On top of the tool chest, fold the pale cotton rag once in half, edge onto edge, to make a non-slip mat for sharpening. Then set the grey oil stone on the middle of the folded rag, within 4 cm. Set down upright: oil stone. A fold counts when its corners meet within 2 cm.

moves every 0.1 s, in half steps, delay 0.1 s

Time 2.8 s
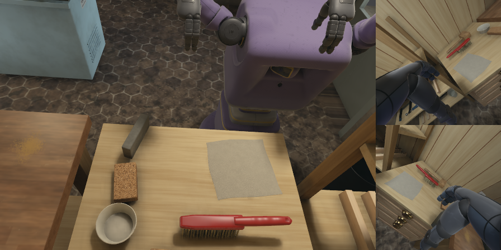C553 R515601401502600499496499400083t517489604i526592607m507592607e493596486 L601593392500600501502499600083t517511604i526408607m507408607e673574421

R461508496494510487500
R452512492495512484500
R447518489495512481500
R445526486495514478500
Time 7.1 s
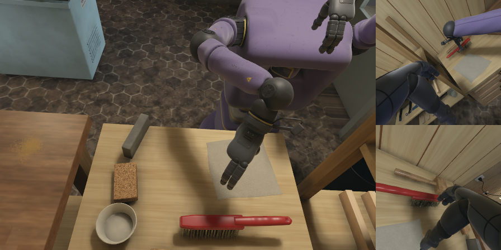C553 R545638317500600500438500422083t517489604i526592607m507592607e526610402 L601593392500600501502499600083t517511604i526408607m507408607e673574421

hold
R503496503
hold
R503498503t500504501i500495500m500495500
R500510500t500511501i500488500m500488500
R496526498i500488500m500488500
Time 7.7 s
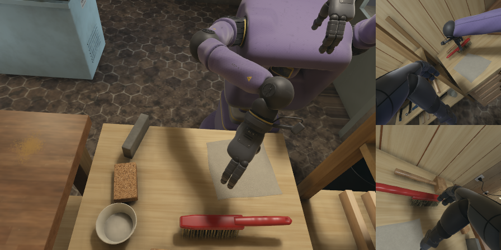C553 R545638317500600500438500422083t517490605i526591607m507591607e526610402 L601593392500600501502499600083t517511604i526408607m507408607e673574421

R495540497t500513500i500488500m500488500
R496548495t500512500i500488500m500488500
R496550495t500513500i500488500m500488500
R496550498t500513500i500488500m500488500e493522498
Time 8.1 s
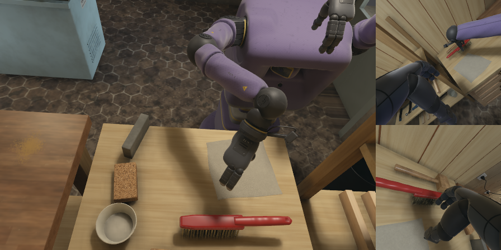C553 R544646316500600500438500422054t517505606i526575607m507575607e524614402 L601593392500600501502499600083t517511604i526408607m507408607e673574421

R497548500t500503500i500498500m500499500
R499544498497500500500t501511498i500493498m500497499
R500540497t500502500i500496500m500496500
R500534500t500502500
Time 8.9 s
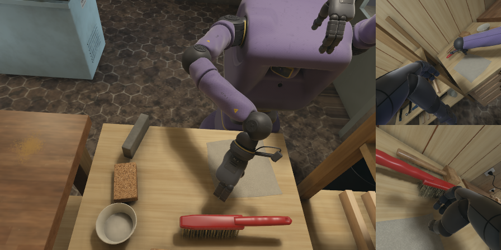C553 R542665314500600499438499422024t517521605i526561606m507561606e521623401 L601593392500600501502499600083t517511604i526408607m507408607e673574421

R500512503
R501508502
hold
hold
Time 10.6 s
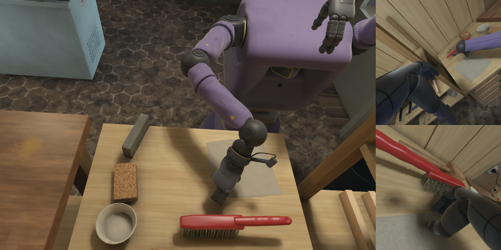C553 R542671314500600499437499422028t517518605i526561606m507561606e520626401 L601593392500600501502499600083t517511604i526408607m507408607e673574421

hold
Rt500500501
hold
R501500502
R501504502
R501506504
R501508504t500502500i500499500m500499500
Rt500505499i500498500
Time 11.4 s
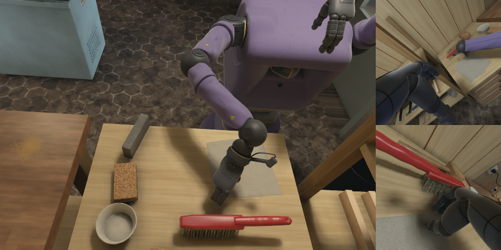C553 R542671314500600499437499422027t517519606i526561606m507561606e520626401 L601592392500600501502499600083t517511604i526408607m507408607e673574421

Rt500504500m500498500
Rt500505499i500498500
Rt500501500i500499500
Rt500505499i500497499m500498500
Rt501510498i500494498m500497499
R500508503t501513497i500492498m500496499
Rt501511497i500493498m500497499
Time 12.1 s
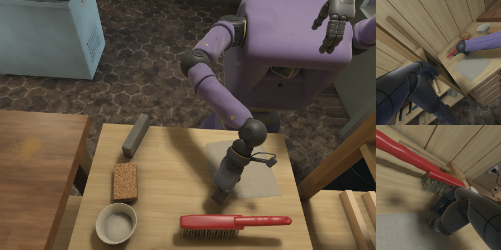C553 R542672314500600499437499422015t517526605i526556606m507556606e520626401 L601593392500600501502499600083t517511604i526408607m507408607e673574421

Rt501512496i500491497m500496499
R501504502t501507498
R503504503t500503500i500496499m500500501
R503506503t500498501i500499500
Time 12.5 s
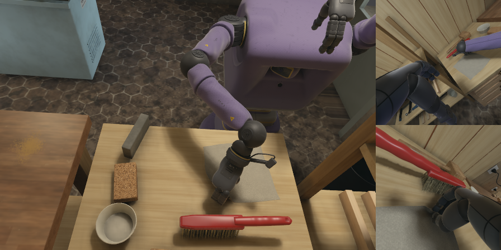C553 R541672314500600499437499422000t518536602i526551604m507551604e520627401 L601593392500600501502499600083t517511604i526408607m507408607e673574421

Rt499496502i500500501m500502502
Rt499495502i500501501
R503508503t499494502
Ri500501501
Rt499494502i500502501
Rt499494503i500501502
Rt500497502i500500501
Rt500503500i500496499m500499500
Rt501507497i500493497m500497499
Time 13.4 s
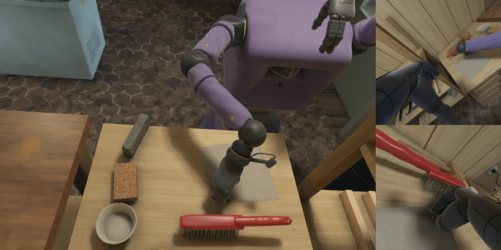C553 R542672314500600498437499422000t517535603i526550605m507550605e520627401 L601593392500600501502499600083t517511604i526408607m507408607e673574421

Rt500505498i500494498
R500508503t501509497i500492497m500497499
Rt501510496i500491496m500497499
Rt502518492i500486493m500494498
Rt503519491i500485493m500493498
R501508504m500493497
Rt503519490i500485492m500492497
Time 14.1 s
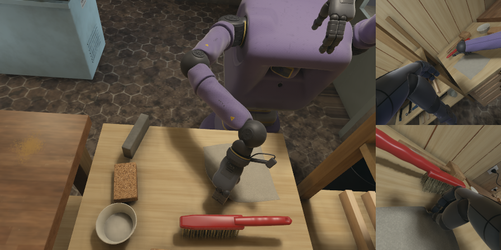C553 R542672314500600498437498422000t517537603i526548605m507548605e520627401 L601593392500600501502499600083t517511604i526408607m507408607e673574421

Ri500484492
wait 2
R507484505503484500500t503520490
R513470510504468502500
R525456524501462502500m500492497
R533450540500462500500i500484491
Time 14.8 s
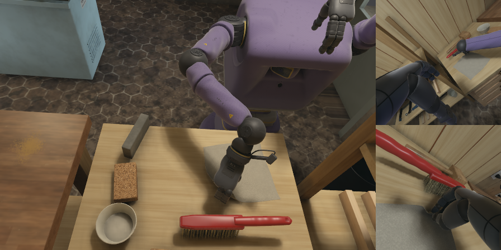C553 R543669315499600500447499415000t517537603i526548605m507548605e518626402 L601593392500600501502499600083t517511604i526408607m507408607e673574421

R536452551500462500500
R536460556500462500500t503521489i500484491m500492496
R532472562502464499500e466486531
R529482567502464499500e466492531
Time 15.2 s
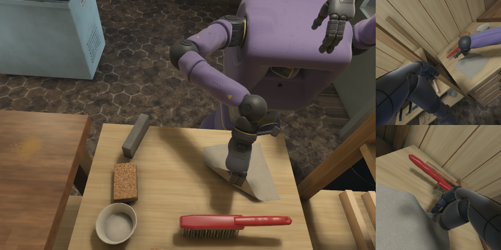C553 R550660324499600499474499404000t517537603i526547605m507547605e510623408 L601592392500600501502499600083t517511604i526408607m507408607e673574421

R527494571502462499500
R524506571502462499500
R514518568503464500500
R506518565500466500500
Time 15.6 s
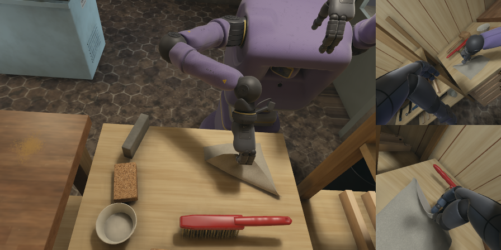C553 R556659339500600499502499400000t517537603i526547605m507547605e501623416 L601592392500600501502499600083t517511604i526408607m507408607e673574421

R502512540500478500500
R501502514
R504498502
hold
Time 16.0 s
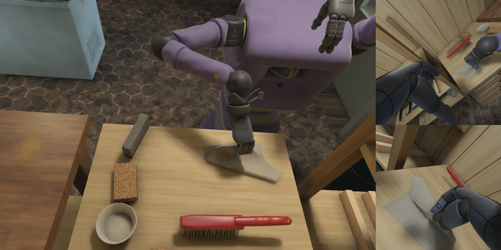C553 R556662348500600499518499402000t517538603i526547605m507547605e496626421 L601592392500600501502499600083t517511604i526408607m507408607e673574421

hold
hold
R492500512494486499500
R479504522489472496500
R471508524488468494500
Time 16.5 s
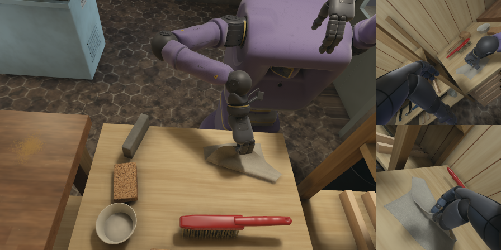C553 R556662348500600498522498403000t517538603i526547605m507547605e495626423 L601593392500600501502499600083t517511604i526408607m507408607e673574421

R468510521488468494500
R467512517488468494500
R466512509489468493500
R467510501489470493500
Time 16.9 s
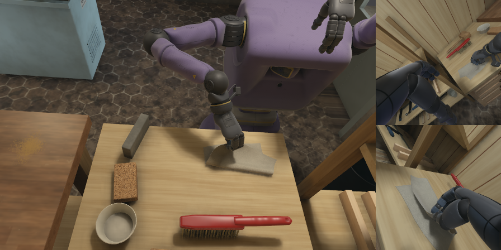C553 R548665352506599488544487411000t517538603i526547605m507547605e487632434 L601592392500600501502499600083t517511604i526408607m507408607e673574421

R469508497489470493500
R474508493491468492500
R478508492491468492500e500508500
R484506493491468492500
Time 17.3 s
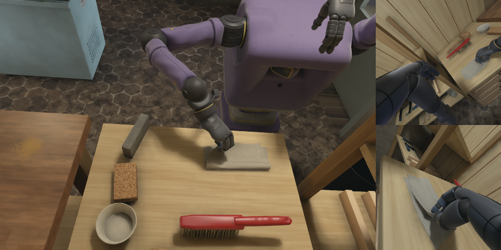C553 R541667351515597483562477425000t517538603i526547605m507547605e485635439 L601593392500600501502499600083t517511604i526408607m507408607e673574421

R489500493491470492500
R496500498495480494500
hold
hold
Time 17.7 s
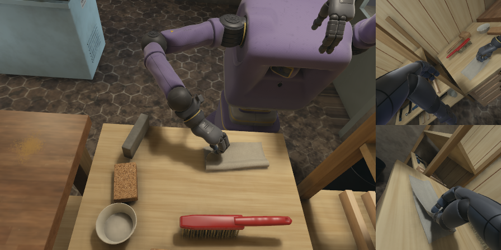C553 R538668349524595481574469440000t517538603i526547605m507547605e485637438 L601593392500600501502499600083t517511604i526408607m507408607e673574421

R503496503498500501500
hold
R501498502
R501502502502500506500
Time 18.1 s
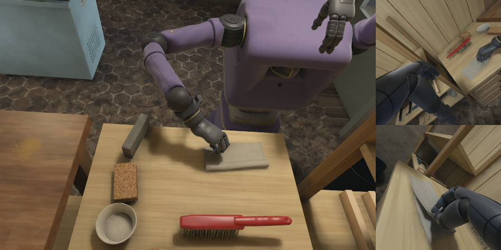C553 R538668350524595481574469441000t517538603i526547605m507547605e485637438 L601593392500600501502499600083t517511604i526408607m507408607e673574421

R500504500505500509500t503520490
R500500500504502507500t502512495i500491495m500497498
Rt501495500i500503499m500506500
Rt500484502i500511501m500512501
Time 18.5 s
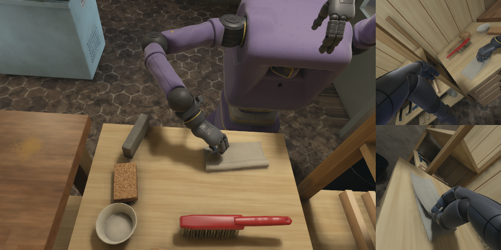C553 R538669349520597483575474440000t517538603i526547605m507547605e486637437 L601593392500600501502499600083t517511604i526408607m507408607e673574421

Rt500482502i500512501m500512501
Rt500486502
Rt500494501
Ri500501500m500501500
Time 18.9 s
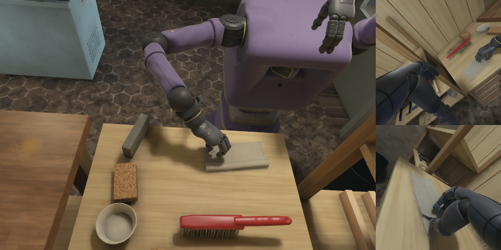C553 R538669349520597483575474439022t517522605i526559606m507559606e486637437 L601593392500600501502499600083t517511604i526408607m507408607e673574421

hold
hold
R504496499509498508500t500497500i500503500m500503500
R506494498518498519500t500495500i500505500m500505500
R506496498519500523500t500494500i500506500m500506500
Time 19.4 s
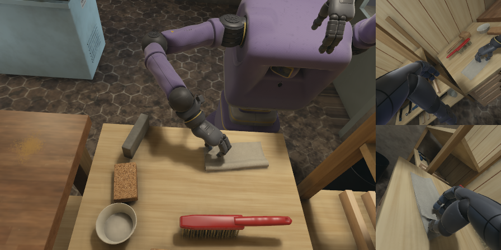C553 R538669349518597486576477439026t517520606i526561606m507561606e486636435 L601593392500600501502499600083t517511604i526408607m507408607e673574421

R504498499516500523500
R503500500514500520500
R504502502513500516500
R504500502508500509500
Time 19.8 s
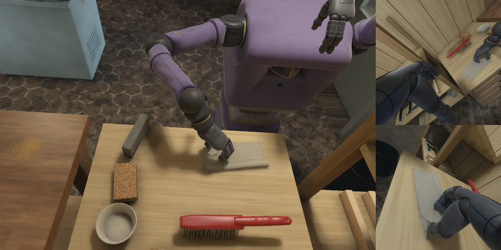C553 R538670349502600499578498438037t517514606i526567606m507567606e490633429 L601593392500600501502499600083t517511604i526408607m507408607e673574421

hold
hold
R494496508
R486494514497502500500
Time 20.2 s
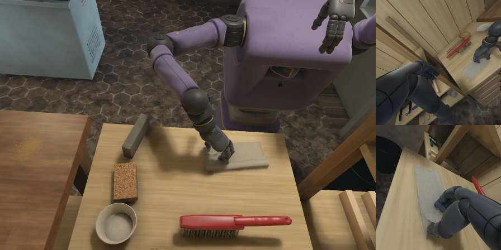C553 R538670349498600503578503438038t517514606i526567606m507567606e491632427 L601593392500600501502499600083t517511604i526408607m507408607e673574421

R485492517
R489490514
R490490510
R490490510
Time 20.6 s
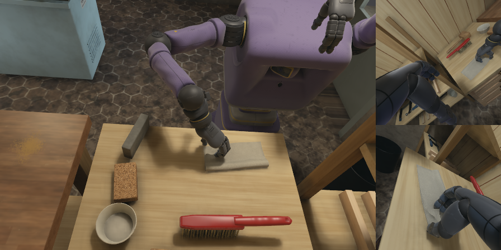C553 R535669352498600501578503437038t517514606i526567606m507567606e489632430 L601593392500600501502499600083t517511604i526408607m507408607e673574421

R489490514
R487492516
R484496515
R484502515
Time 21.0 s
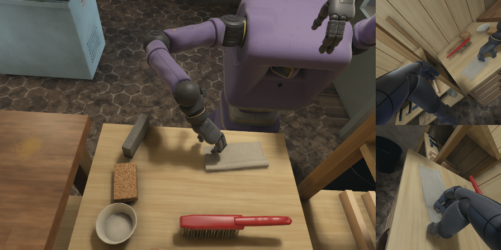C553 R532668354498600501578502437038t517514606i526567606m507567606e488633433 L601593392500600501502499600083t517511604i526408607m507408607e673574421

R484504515
R484504515
R483502517
R483500517
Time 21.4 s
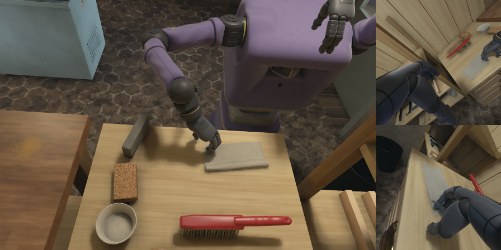C553 R528669357498600501578502437038t517514606i526567606m507567606e486633437 L601593392500600501502499600083t517511604i526408607m507408607e673574421

R482496520
R481490521
R480476519
R481468518
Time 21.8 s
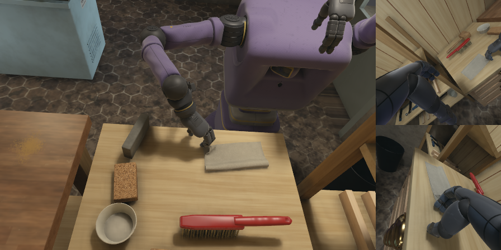C553 R524669361498600501578503437038t517514606i526567606m507567606e484634441 L601593392500600501502499600083t517511604i526408607m507408607e673574421

R489476512
hold
hold
hold
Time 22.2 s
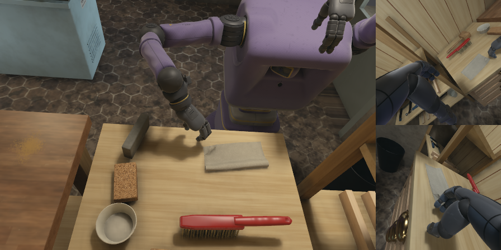C553 R521665363498600501578503437038t517514606i526567606m507567606e483633444 L601593392500600501502499600083t517511604i526408607m507408607e673574421

hold
hold
R503496500
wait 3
R527488486e510486474
